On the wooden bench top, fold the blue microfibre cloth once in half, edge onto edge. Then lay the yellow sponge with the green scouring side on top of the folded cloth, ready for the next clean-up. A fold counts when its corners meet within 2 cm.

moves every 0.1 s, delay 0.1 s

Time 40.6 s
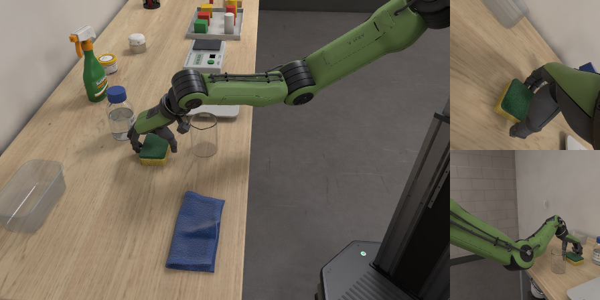C540 R452654445503598521401500512077t515501624i524592625m506593625r490540567e541619463

Ri500489500m500489500
Rt500504500i500499500m500499500r500500499
Rt500504500i500498500m500499500r500500497
Rt500505500m500499500
R500495500500501500500r500500497
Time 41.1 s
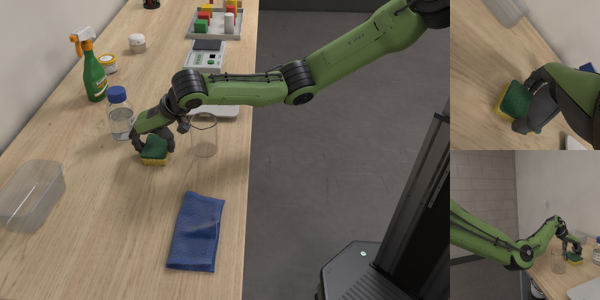C540 R452654445503598521401500512059t515510625i524583625m506584625r490540565e541619463

R500486500m500497500r500500497
R500478500500502500500i500497500
R500475500500502500500r500501498
R500479500t501504500
Rm500498500
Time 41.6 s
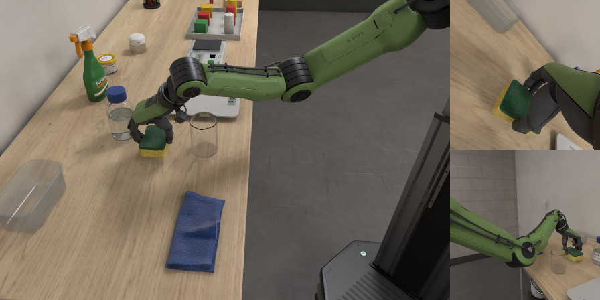C540 R452644445503598521401500515056t515511625i524582625m507582626r490541561e539616463

hold
Rt500504500i499497500
hold
hold
R506493488500497500500t500504500m500497500
R512486476500493500500
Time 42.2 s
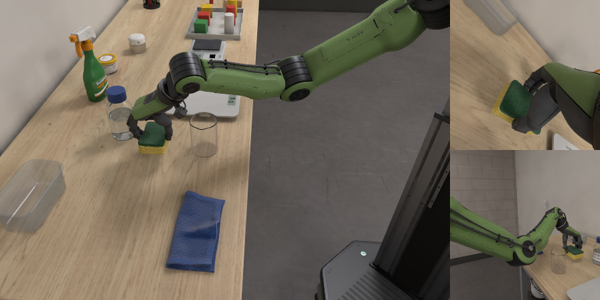C540 R452644445503598521401500514055t515512625i523581626m507582626r490541561e539616463

R518485463500488500500t500505500
R522489456500485500500m500498499
R524494453500483500500i500497500
R523496453500483500500m500498499
R522498454500483500500
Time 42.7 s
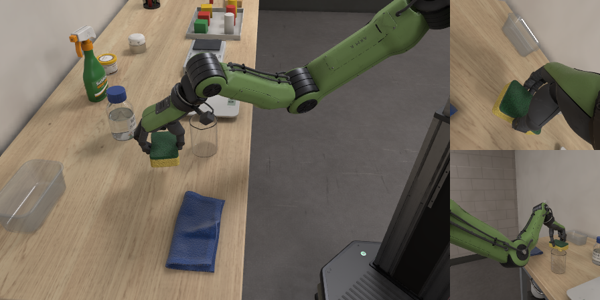C540 R462638424498598521400500490053t515512625i523580626m507581625r490541561e542620456

R521498455500483500500
R522500455500483500500
R522502455500483500500
R521504456500483500500
R521507456500483500500
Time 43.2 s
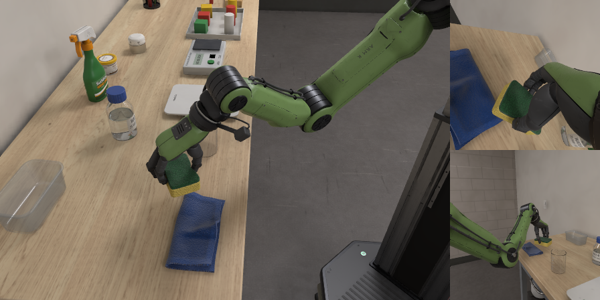C540 R472638402491598519408500460053t515512625i523580626m507580625r490541561e548625444

R520510458500484500500
R519514462500485500500
R515519471500489500500
R511523480500492500500
R506522489500496500500
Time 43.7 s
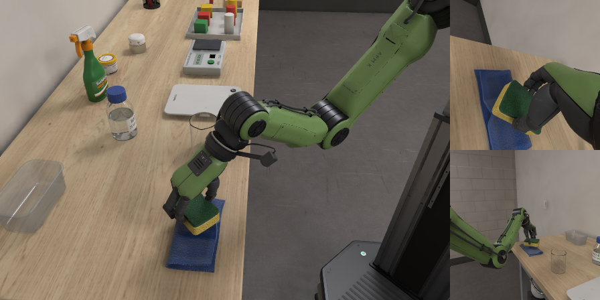C540 R481646383487598517422500438053t515512625i523580626m507580625r490541561e556630433

R502518495500498500500
R501511498
hold
hold
hold
Rt500502500i500500501m500500501
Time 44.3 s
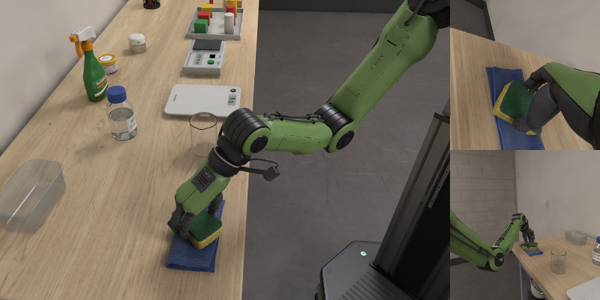C540 R482651381487598516423500436053t515512625i523580626m507580625r490541561e558631433

Rt500491501i500511501m500510501r500500502
R500499500t500480499i500520500m500521500r500499504
Rt501477498i500522498m500523499r500499505
Ri500513498
Ri500507498
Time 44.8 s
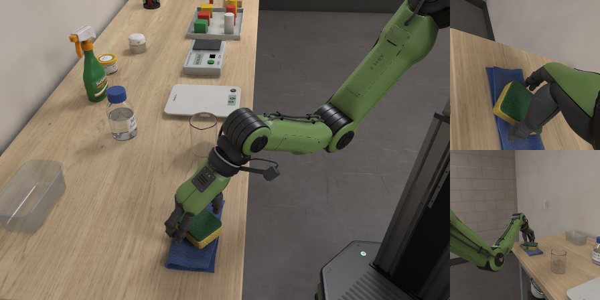C540 R482651381487598516423500436095t515492624i524601626m507602626r490540565e558631433

Ri500503499
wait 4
R500499500
hold
hold
R500494500
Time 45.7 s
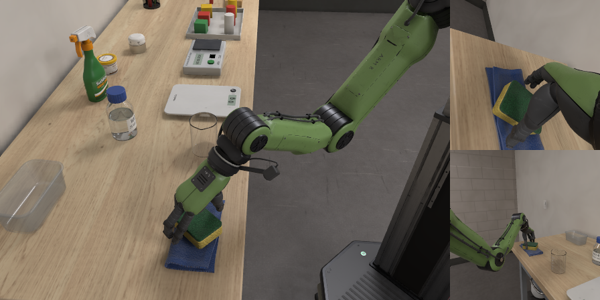C540 R482651381487598516423500436096t515487623i524606624m507606625r490540566e558631433

R500483500
R500469499500501500500
R500458499
R500451500500501500500
R500451500
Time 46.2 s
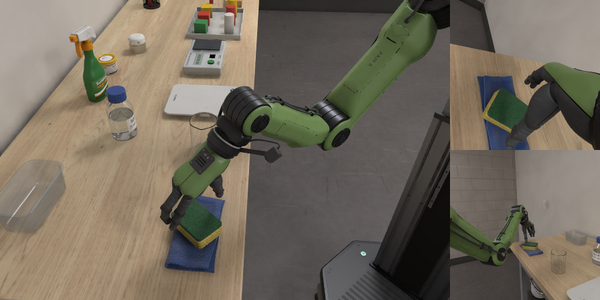C540 R482637381487598516423500437096t515487623i524606624m507606625r490540566e554628431

R500457500
R500464500
R500475500
R500487500
hold
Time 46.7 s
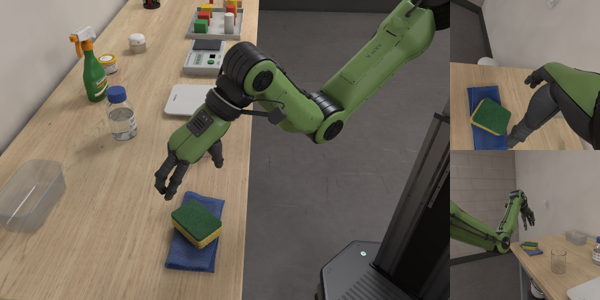C540 R482619381487598516422500437096t515487623i524606624m507606625r490540566e548619426

hold
hold
hold
hold
hold
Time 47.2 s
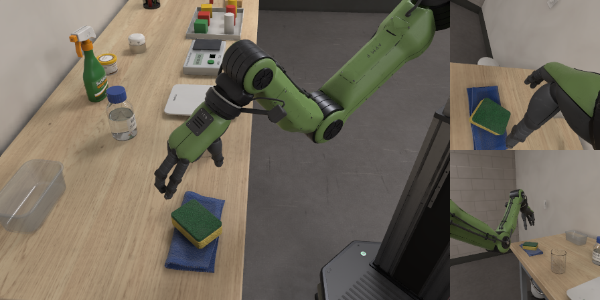C540 R482619381487598516422500437096t515487623i524606624m507606625r490540566e547618426

hold
hold
hold
hold
hold
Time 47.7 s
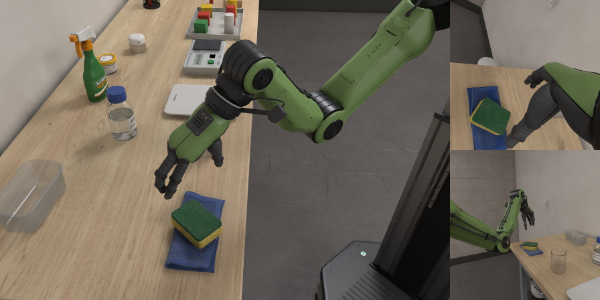C540 R482619381487598516422500437096t515487623i524606624m507606625r490540566e547618426

done
